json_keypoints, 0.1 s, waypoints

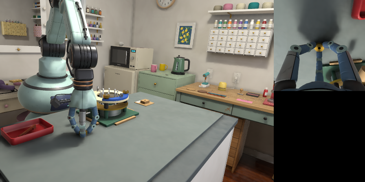R 539 -195 29, 0 0 -100, -78 63 0, 21, tips 0 -19 147, 16 9 147, -16 9 147. Base. Camera 1036 -553 334, -59 76 -25, 78 63 7
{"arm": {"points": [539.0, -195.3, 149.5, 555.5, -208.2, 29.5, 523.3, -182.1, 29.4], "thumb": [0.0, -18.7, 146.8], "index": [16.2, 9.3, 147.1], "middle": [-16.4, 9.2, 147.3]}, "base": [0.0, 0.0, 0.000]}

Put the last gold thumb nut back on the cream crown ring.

{"arm": {"points": [538.4, -195.3, 159.5, 549.8, -203.9, 39.5, 528.9, -186.5, 39.4], "thumb": [0.0, -8.9, 142.3], "index": [3.9, 2.3, 140.7], "middle": [-3.7, 1.4, 140.4]}, "base": [-0.2, -0.4, 0.000]}
